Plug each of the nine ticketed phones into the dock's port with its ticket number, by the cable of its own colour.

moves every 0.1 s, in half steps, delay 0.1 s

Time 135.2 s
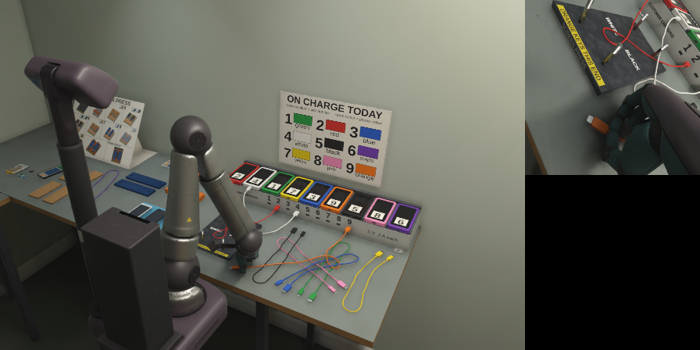C530 R485752528500600500491500600000t518538605i519555606m507544568r490540561l479541554e458620496

Rt500494501m500501504l500499505
Rm500500502r500500502l500499503
Rt500498500i500501500m500500502l500500501
Rt500499500
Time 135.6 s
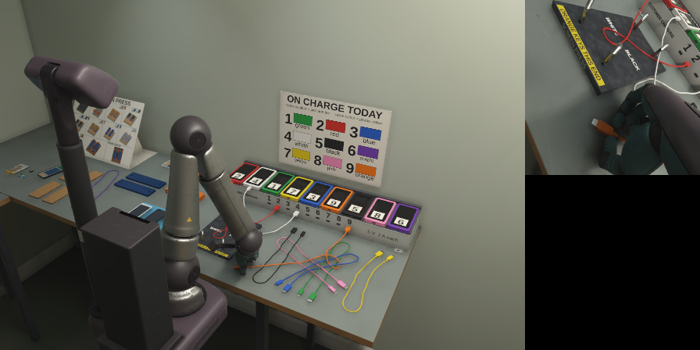C530 R485752528500600500491500600006t518532606i518562608m506544572r490540566l479539559e458620495

Rt500501500m500500502
Rt500501500
Rm500499501
R500496498
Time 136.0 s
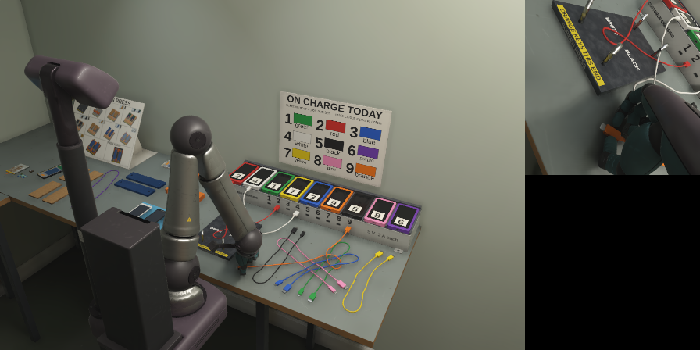C530 R485752528500600500491500600006t518532606i518562608m506544574r490540566l479539559e458620496

R500482498
R502464500
R510438510500502498500
R524426525500506498500
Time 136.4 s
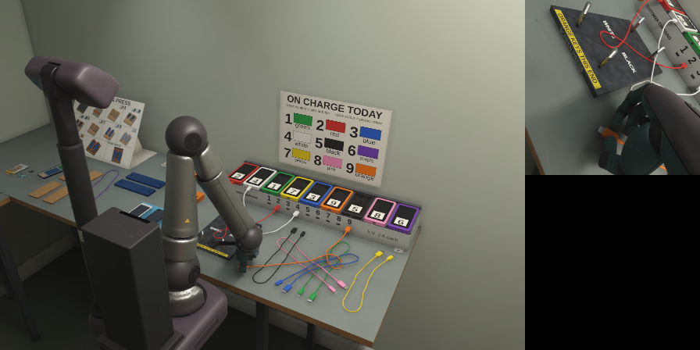C530 R485747528500600500492500600005t518532606i518562608m506543574r490540566l479539559e453618488

R548440549500514500500
R570466572500522500500
R580488584500534502500e517512564
R578498583500546500500e515514566
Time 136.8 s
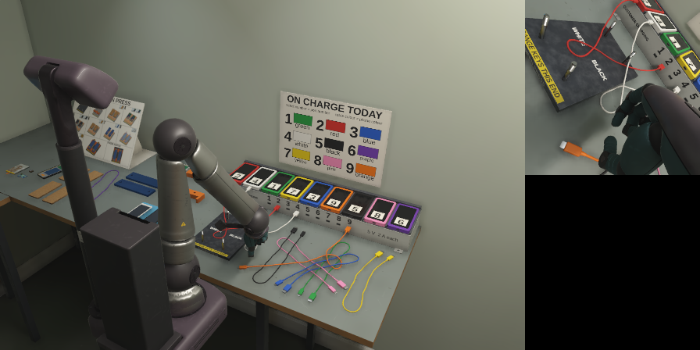C530 R496740538500600500503500600005t518532606i518562608m506543574r490540566l479539559e452617487

R570498574500558500500
R565498565500568498500
R558498559502574498500
R553498554502574498500
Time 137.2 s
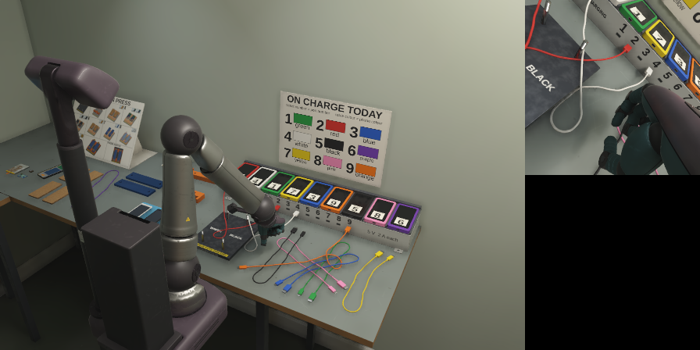C530 R507739551500600500539500592005t518532606i518562608m506543574r490540566l479539559e452619495

R541500542500570500500
R533500530500564500500e471514548
R526500523500560500500e440524572
R522500522500558500500e403542600
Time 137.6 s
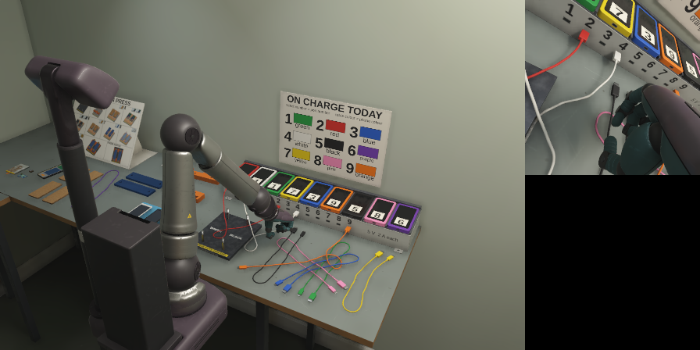C530 R514740557499600500571501570005t518532606i518562608m506543574r490540566l479539559e448622504

R520498522500560498500e370570623
R522498522500564498500e351602636
R522494522500568498500
R524494525500570498500
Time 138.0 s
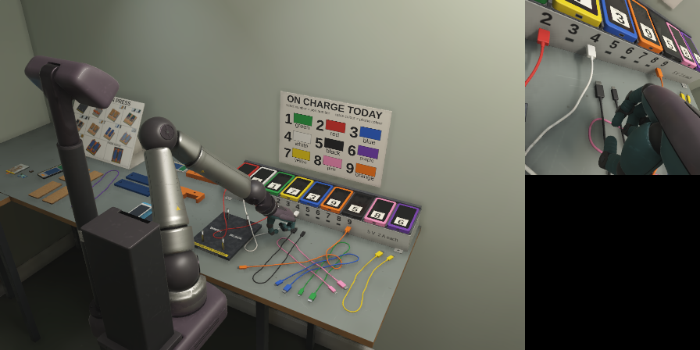C530 R517740561499600500591501541005t518532606i518562608m506543574r490540566l479539559e426636526

R524494525500574498500
R526496525500576498500
R526498525500576500500
R526502525500576500500
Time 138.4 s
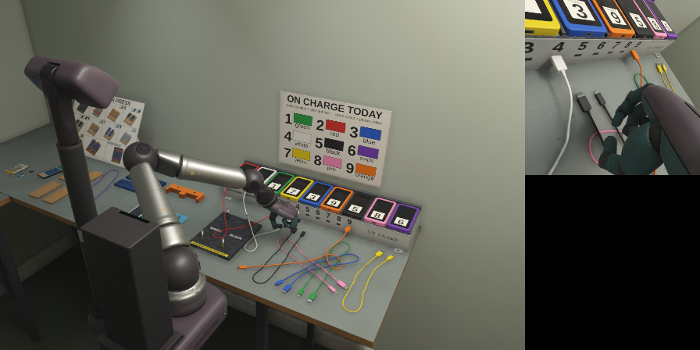C530 R521739566500600500600500499005t518532606i518562608m506543574r490540566l479539559e411665544

R526508523500576500500e518626560
R524514523500568500500e531604550
R523520520500558500500
R516516513500538500500
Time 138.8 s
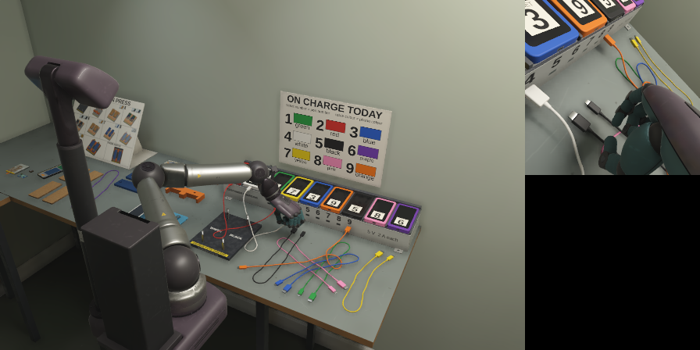C530 R525741570500600500591500459005t518532606i518562608m506543574r490540566l479539559e414684553

R509510506
hold
hold
hold
hold
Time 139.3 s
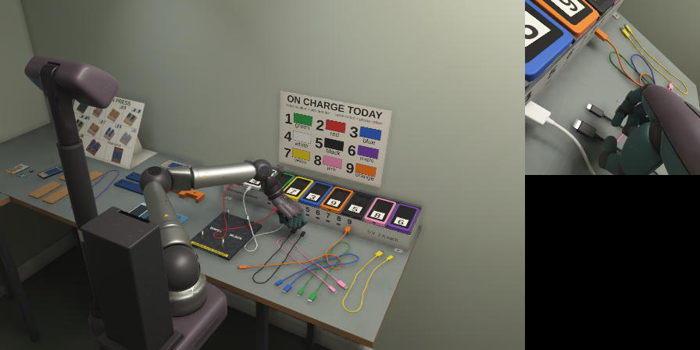C530 R527743571500600500588500452005t518532606i518562608m506543574r490540566l479539559e417686554

hold
R502500498
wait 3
R503516496
R503532496502500500500
R503544496
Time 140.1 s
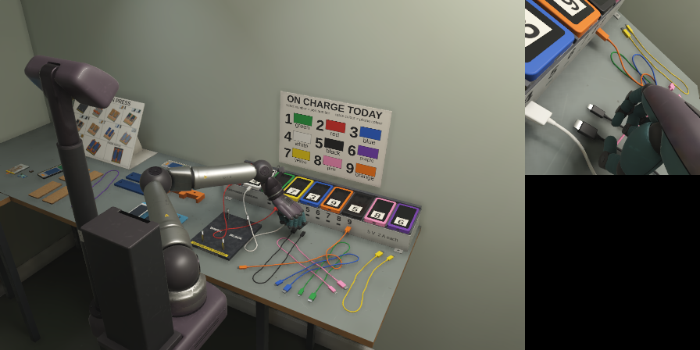C530 R527745571500600500588500452005t518532606i518562608m506543574r490540566l479539559e417687554

R503542496
R502534498
R500524498
R500512498
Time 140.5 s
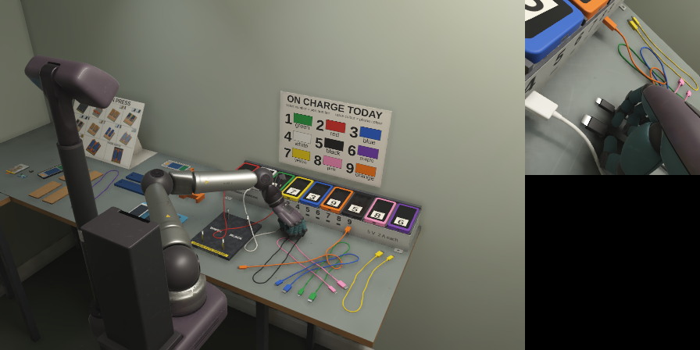C530 R527751571500600500588500452005t518532606i518562608m506543574r490540566l479539559e418689555

hold
hold
Rt500504500i500496501
hold
Ri501495500
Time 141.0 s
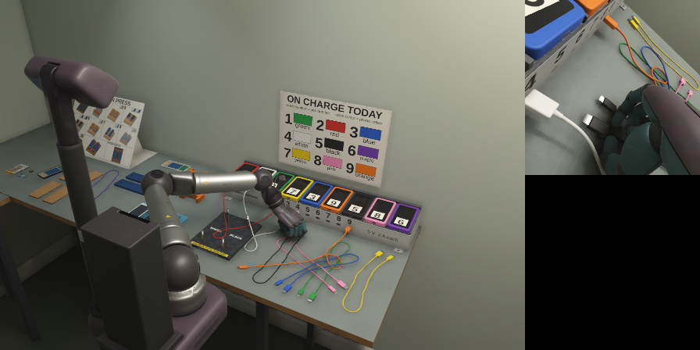C530 R527752571501600501588500452003t518534607i518560608m506543574r490540566l479539559e417690555

Rt500502500i501495500
Ri501495500
Rt500502500i500495500
Rt500502500i500495500
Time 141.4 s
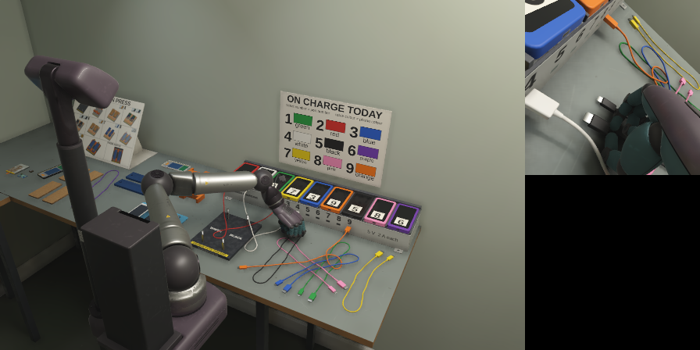C530 R527752571500600501588500452000t518537607i519554608m506543574r490540566l479539559e418690555

Rt500503498i500496498
Rt502513492i503488492m500500498r500500498l500500498
Rt503521486i505481486m500500497r500500497
Rt503521485i505480485m500500497l501500497
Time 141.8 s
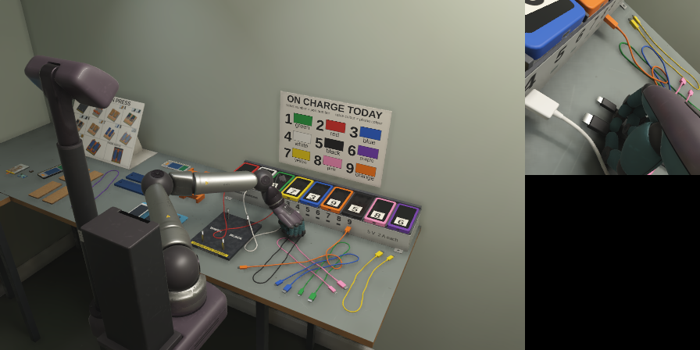C530 R527752571500600501588500452000t518538606i519552607m506543573r490540565l479539559e418690555

Rt503518488i504483488m500500497r500500497
Rt502515491i503485490m500500497r500500497l501501498
Rt502513493i503488492m500500497r500500497l500500498
Rt501510495i502490494m500500497r500501498l500500498
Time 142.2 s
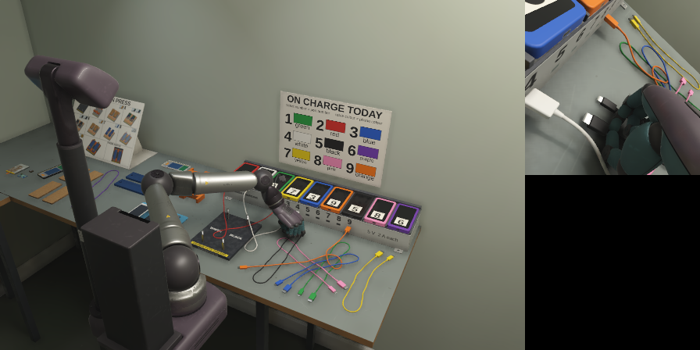C530 R527752571500600501588500452000t518539606i519552608m506543569r490540561l479540555e418690555

Rt501507497i502493496m500501499l500501499
Rt500504498i501495498m500500501r499501500l500501500
R500494498t500503498i499496498m500500502r499500502l500500502
R500480498
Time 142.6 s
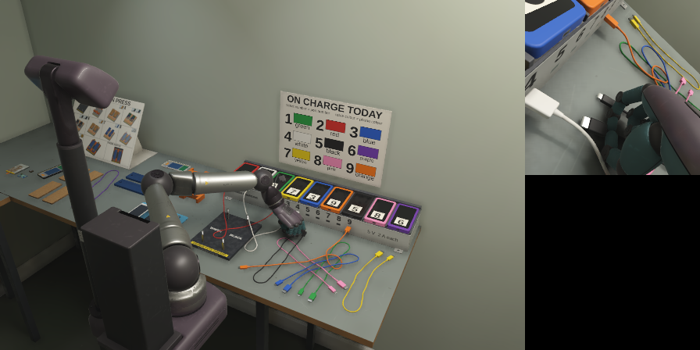C530 R527752571500600501588500452000t518538606i521552608m506544568r490541560l479540554e418690555

R501460496m500500502r500500502e498490498
R502440498t501505498
R515440507500502500500i501495497
R535460523498506502500
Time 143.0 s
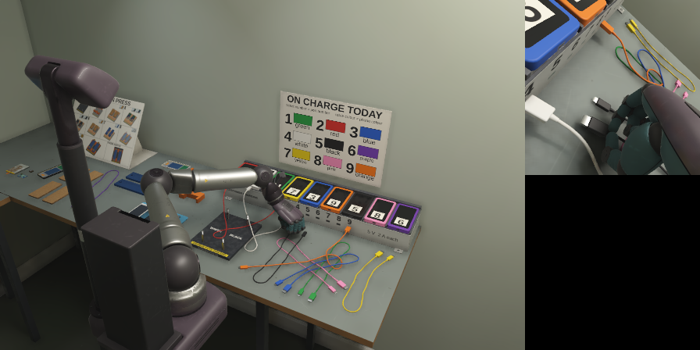C530 R527747571500600501588500452000t517538606i519552608m506544570r490541562l479540556e417688555

R546490529498508502500
R542516528t501506497i501494496
R527526517t501507497
Rt501507496i500493495m500500499
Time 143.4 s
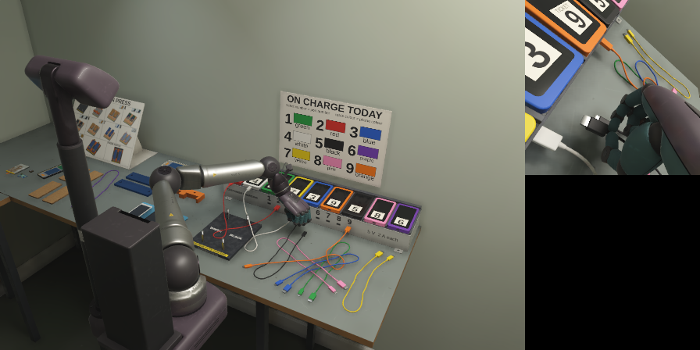C530 R533743575499600499586500449000t518538607i521552608m506544570r490541562l479540556e425688557

R506508501t500508495i499493495r500500499
Rt501509495i500492495l500500499
Ri502491495m500500499r500501498
Rt502510494i502491494m500500497r500501498l500501498
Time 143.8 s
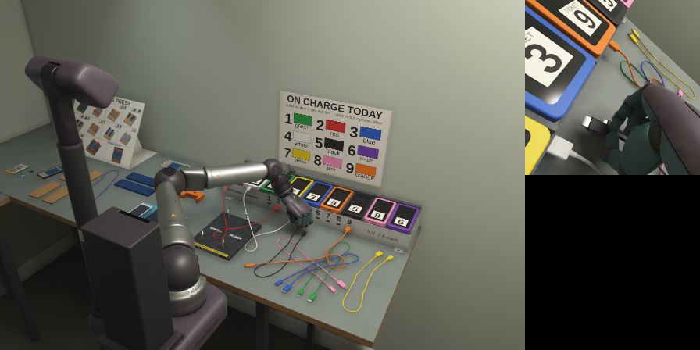C530 R535745577499600499586500449000t517538606i519552608m507544569r490541561l478540555e427689558

Ri502490494r500501497l501501498
Rt502511494i502490493m500500497l501501498
Rm500501497r500501497l500501498
Rl500501498
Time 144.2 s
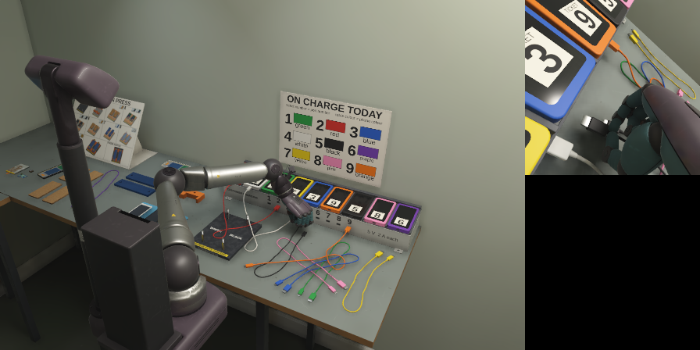C530 R535745577499600499586500449000t517538607i520551608m507544566r490542558l479541553e427689558

Rm500501498
hold
R502498502502504500500
R508498512506508503500
R513498519507510505500
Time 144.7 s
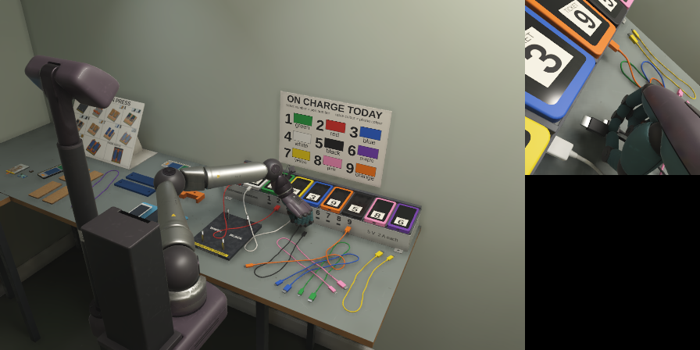C530 R535745577499600500585501448000t517538607i520551608m507545563r490543556l478542551e428689558

R514498521507510505500
R513498519505508505500
R509498516
R508498514
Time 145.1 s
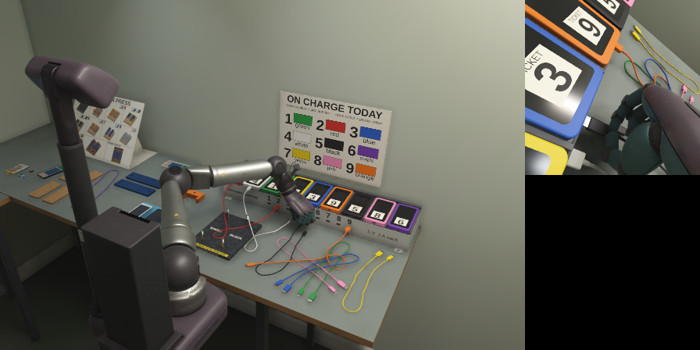C530 R537745580497600503583505444000t517538607i520551608m507545563r490543556l478542551e432688558

R508500512
R506500509
Rt502514492i502487491
Rt503516490i503485489
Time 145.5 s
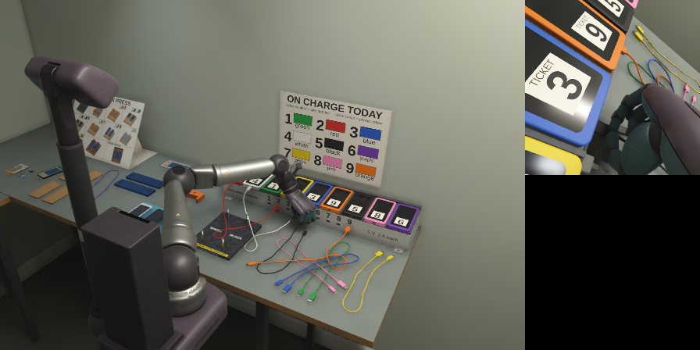C530 R538746583496600504582505443000t517538607i520552608m507545563r490543556l478542551e435689559

Rt503518489i503484488
Rt504520487i504482486
Rt504521485i505480484
Rt504522484
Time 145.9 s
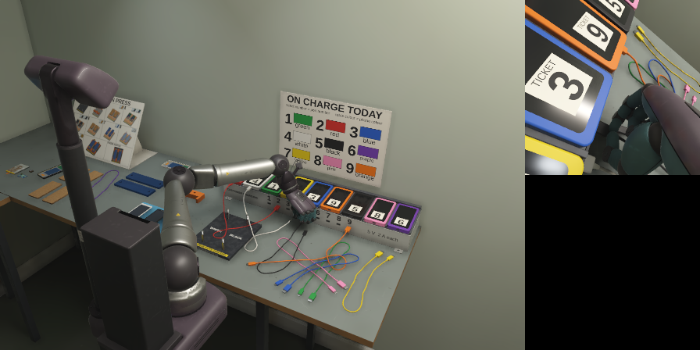C530 R538746583496600504582506443000t517539607i519552608m507545563r490543556l478542551e435689559

Ri505479483
Rt504523483
R505496507i505479482e508510503
R506496513
R509496518
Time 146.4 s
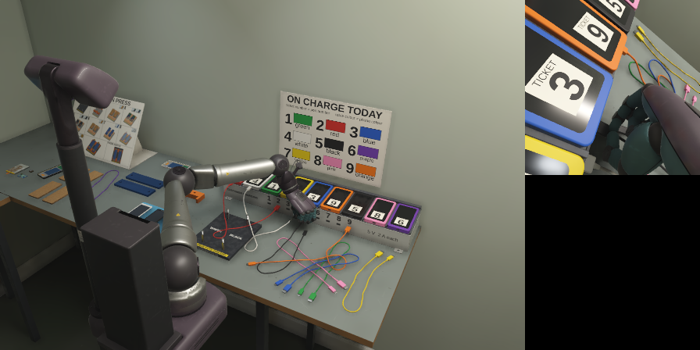C530 R538745583496600503582505443000t516539607i519552608m507545563r490543556l478542551e435690559

R509498520
R509498516
hold
R505498505
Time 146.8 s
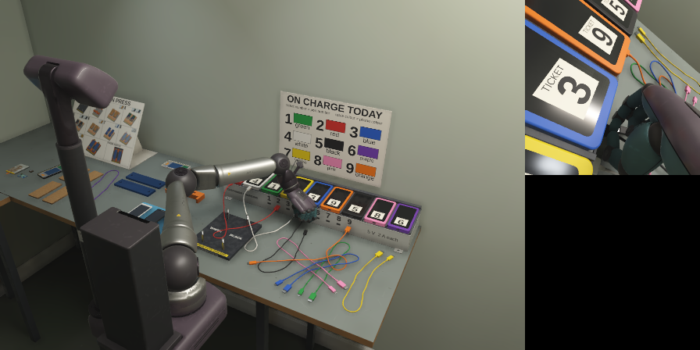C530 R539745584496600503582505443000t516539607i519552609m507545563r490543556l478542551e436690559

R502498500
R500500498
hold
hold
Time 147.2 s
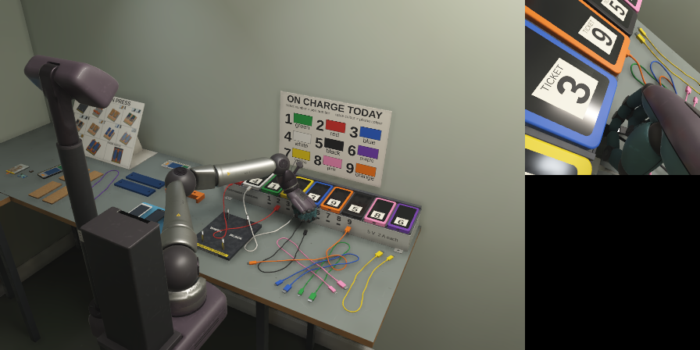C530 R539745584496600504582505443000t516539607i519552608m507545563r490543556l478542551e436690559

hold
Rt505521485i505480484
Rt503512492i502490491m500499504r500499502l500499501
Rt502499499i500504497m500497506r500498507l501498505
Rt501493500i499510500m500499510r500499505l501498507
Rt501492500i498510500m500500507r500499503
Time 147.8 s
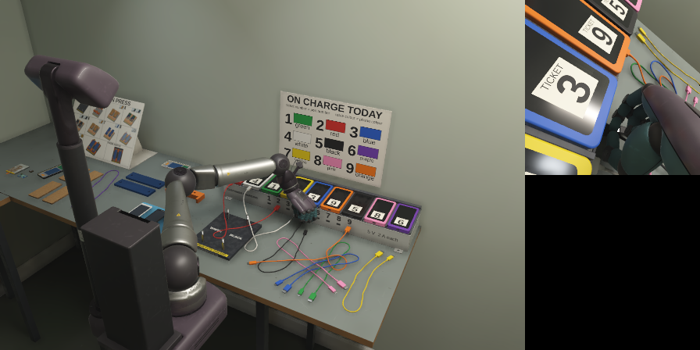C530 R539746584496600504582505443000t517537606i519556606m507542570r490541562l479540556e435690559

R502498498t501492501i498508501m500501505r500500502l500499504
Ri499502500l500500502
Rr500500502l500500501
Ri500499500r500500502
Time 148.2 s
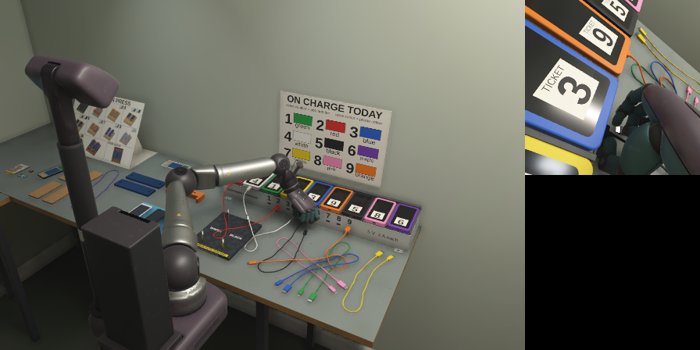C530 R539745584496600504582505443008t517530607i518563608m507543574r490541564l479539560e436690559

Ri500499500
Rt501500500
Rt501501500r500500501
R500494498498496498500
R500482498495490493500
R500472498493496493500t500501500
R501470496495522495500t499502500
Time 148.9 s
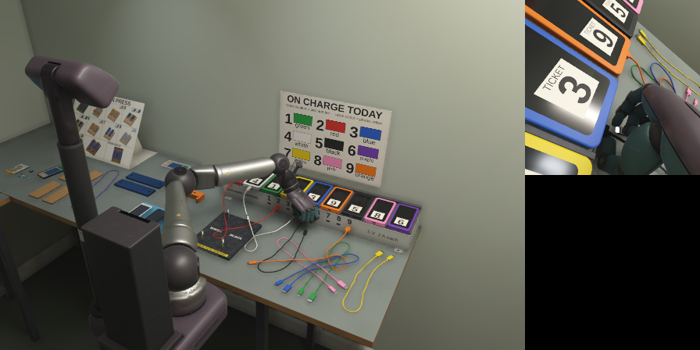C530 R539744584498600502584503446007t518531607i518562608m507543574r490541566l479539560e434689559

R501474494496550497500
R502482490498568500500e560518507
R503486482500574500500e570518507
R507492475500576500500
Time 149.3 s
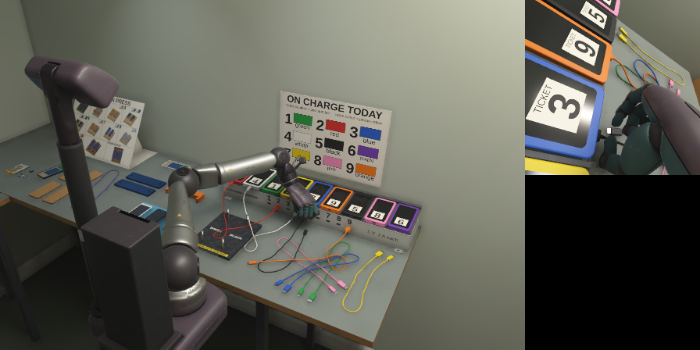C530 R539740584500600501566500425006t517532607i518562608m507543574r490541566l479539560e442692560

R508496467500576500500
R508498465500576502500
R509500463500574502500
R511498463500574502500e586484487
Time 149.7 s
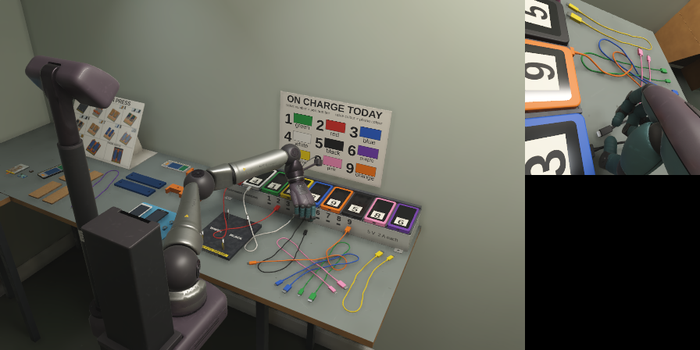C530 R540739579501600500527500404005t517532607i518562608m507543574r490541566l479539560e455692560

R511500463500574502500e589468482
R510498465502576502500e590454474
R510498465502576502500e588446465
R511498463500576500500e589436457
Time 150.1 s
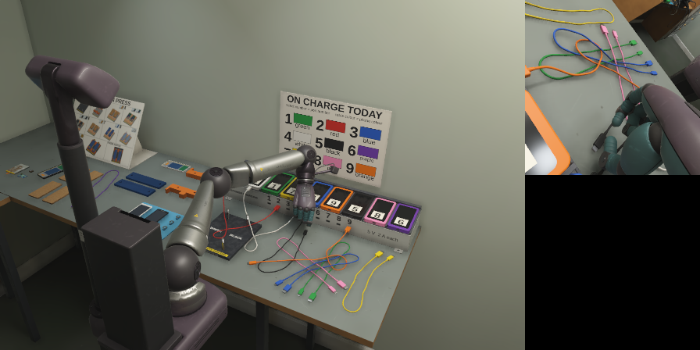C530 R542740573500600500483500401005t517532607i518562608m507543574r490541566l479539560e469686556

R513498453500574500500e584430450
R518496436500572500500e572436450
R522496411500568500500
R528498389500564502500
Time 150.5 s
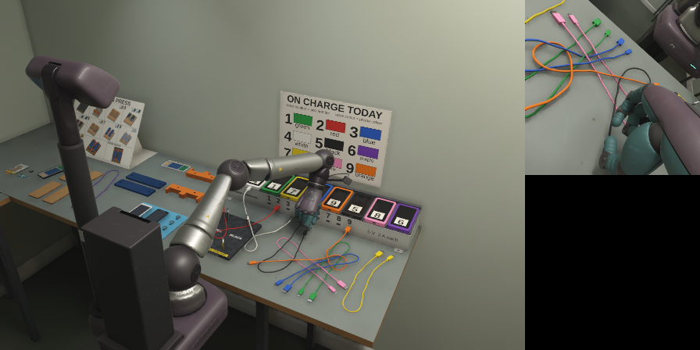C530 R544740567500600500447501415005t517532607i518562608m507543574r490541566l479539560e479677550

R533500376500552502500
R536500370502534500500
R536500368500518500500
R534500368500508500500
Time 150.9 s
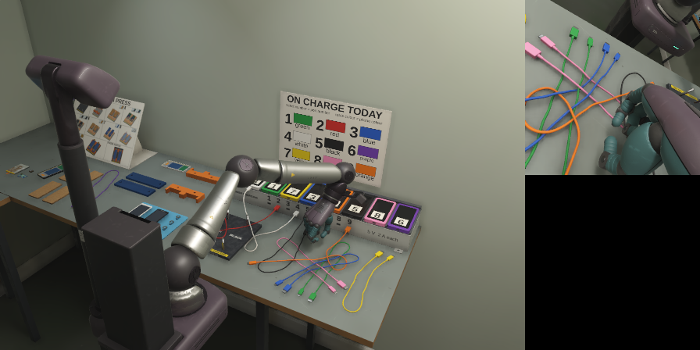C530 R550740544500600501422500437005t517532607i518562608m507543574r490541566l479539560e486669543

R534500370
R533500374
R529506385
R521516408
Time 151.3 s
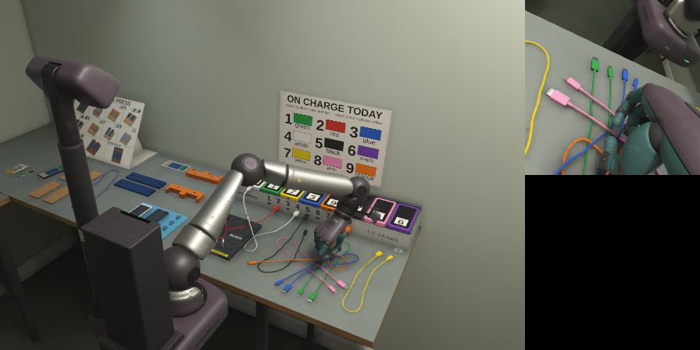C530 R556740523500600501421500439005t517532607i518562608m507543574r490541566l479539560e491667538

R513522437
hold
hold
hold
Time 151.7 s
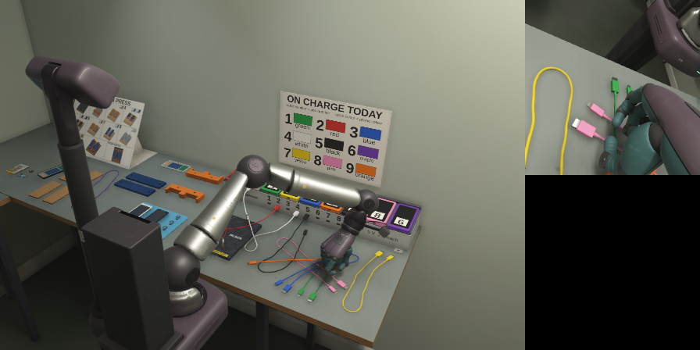C530 R558743512500600501421500439005t517532607i518562608m507543574r490541566l479539560e494667537

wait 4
R498500500
hold
hold
R496516497500498500500
R497532495500496500500
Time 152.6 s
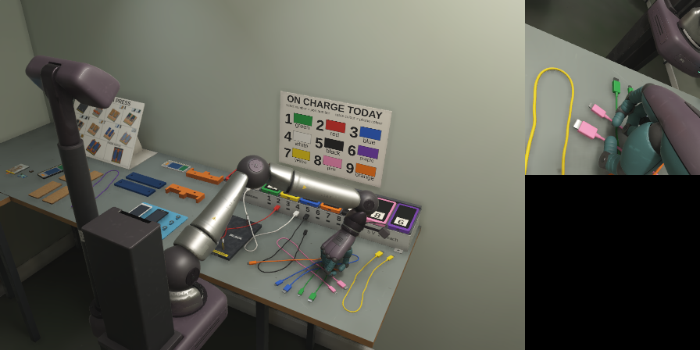C530 R558743513500600500421500439005t517532607i518562608m507543574r490541566l479539560e494668537

R497544495
R496542497
R498532498
R498522500
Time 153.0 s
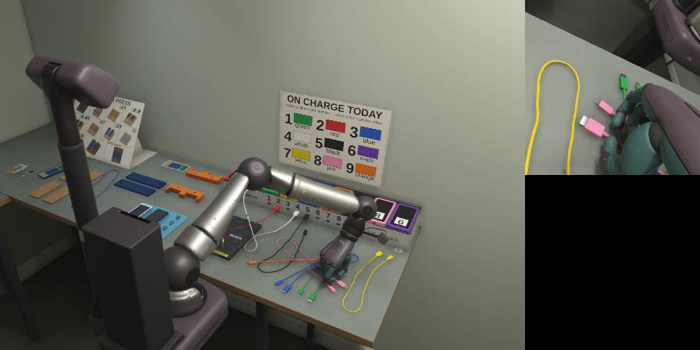C530 R558750512500600500422500438005t517532607i518562608m507543574r490541566l479539560e494671538

R498512500
hold
hold
R500504498t500504500i500496501
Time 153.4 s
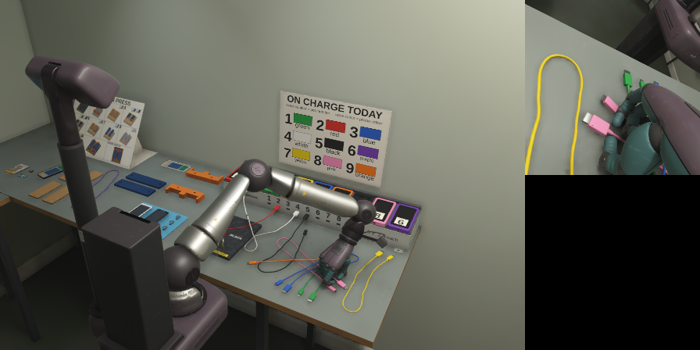C530 R557752512500600500422500438005t517532607i518561607m507543574r490541566l479539560e495671538

hold
Ri500496501
Rt500502499i500495500
hold
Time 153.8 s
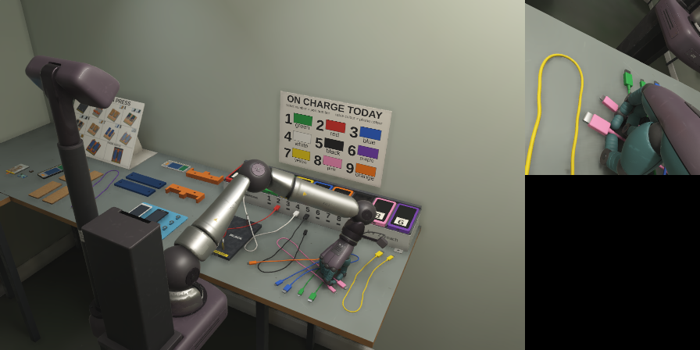C530 R557752512500600500422500438000t517536607i518557608m507543574r490541566l479539560e495672538

Rt500497500i500495500
Rt500498500i500499500
Rt501508496i501493496m500500498r500500498l500500499
Rt502518490i503486490m500500497r500500497l500500497
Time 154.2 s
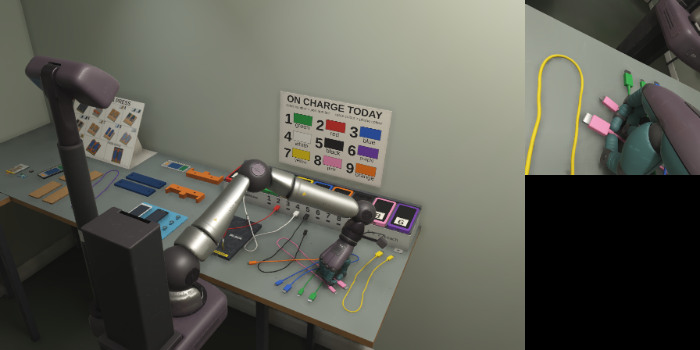C530 R557752512500600500422500438000t517535606i519553608m507543574r490541566l479539560e495671538

Rt503522486i504482486m500500497l501500497
Ri504482487m500500497r500500497
Rm500500497r500500497l501501498
Rt503520487m500500497l500500498
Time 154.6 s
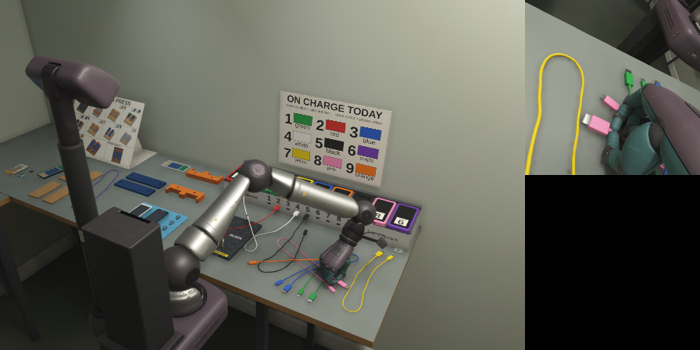C530 R558752512500600500422500438000t517539605i520552606m507543571r490540563l479539557e495672538

Rt503518489i503484490m500500497r500500497l500500498
Rt503515491i503486491m500500497l500500498
Rt502513493i502488493m500500497r500501497l500501498
Rt502510495i502491495m500501498
